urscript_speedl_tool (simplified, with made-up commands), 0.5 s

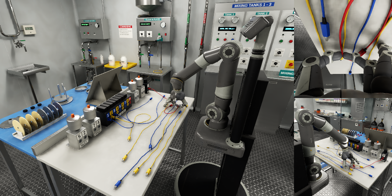R 249 648 1214, 13 94 31, -88 -3 47, 1, tips 0 -15 158, 30 108 170, 0 9 160, -30 108 169. Base. Camera 668, -1 42 91, 100 2 0

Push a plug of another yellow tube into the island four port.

speedl(in_tool([-0.008, 0.007, -0.043, 0.00, 0.00, -0.01]), a=5)
rq_move(254)
set_thumb([0.000, 0.000, 0.000])
set_index([0.000, 0.000, 0.000])
set_middle([0.000, 0.000, 0.000])
set_ring([0.000, 0.000, 0.000])
set_base([0.000, 0.000, 0.000])
